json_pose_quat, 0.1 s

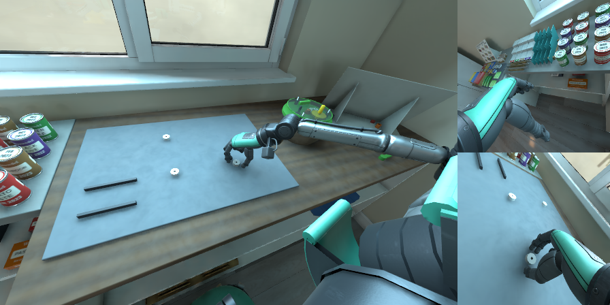R 443 -335 24, 4 2 -100, 86 50 4, 38, tips 15 20 125, 24 74 126, 6 73 125, -10 40 66, -21 40 59. L 388 429 213, 0 0 -100, -86 -51 0, 96, tips 15 12 123, 21 -106 124, 4 -106 125, -13 -107 122, -28 -104 102. Base. Head -35 35. Camera 158 -50 451, 55 -47 -70, -56 -82 11
{"right": {"position": [0.443, -0.335, 0.024], "rotation": [0.011, 0.498, 0.867, 0.019], "gripper": 0.038, "thumb": [0.015, 0.020, 0.125], "index": [0.024, 0.074, 0.126], "middle": [0.006, 0.073, 0.125], "ring": [-0.010, 0.040, 0.066], "little": [-0.021, 0.040, 0.059]}, "left": {"position": [0.388, 0.429, 0.213], "rotation": [0.002, 0.868, -0.497, 0.001], "gripper": 0.096, "thumb": [0.015, 0.012, 0.123], "index": [0.021, -0.106, 0.124], "middle": [0.004, -0.106, 0.125], "ring": [-0.013, -0.107, 0.122], "little": [-0.028, -0.104, 0.102]}, "base": [0.000, 0.000, 0.000], "head": [-0.605, 0.610]}

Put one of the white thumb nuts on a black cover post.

{"right": {"position": [0.442, -0.336, 0.020], "rotation": [0.011, 0.499, 0.866, 0.019], "thumb": [0.015, 0.021, 0.125]}, "left": {"position": [0.389, 0.428, 0.212]}}
